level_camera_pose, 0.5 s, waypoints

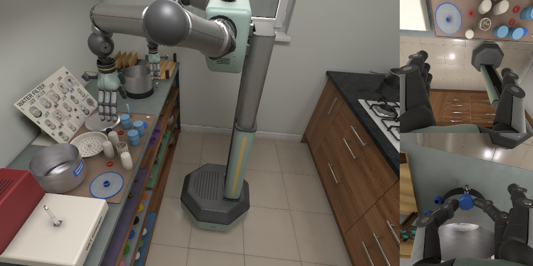R -284 732 1461, -1 100 -1, 17 -1 -99, 23, tips 0 -22 144, 23 78 145, 0 19 146, -23 89 140. L -301 501 720, 0 100 0, 12 0 99, 126, tips 0 76 145, 23 -74 147, 0 -74 147, -23 -74 147. Base. Camera 1723, 2 66 75, 100 -3 0
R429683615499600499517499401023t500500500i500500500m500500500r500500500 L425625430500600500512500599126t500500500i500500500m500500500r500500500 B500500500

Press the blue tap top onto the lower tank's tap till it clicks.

R429689615499600500516500401009t500522490m500466482r500501499
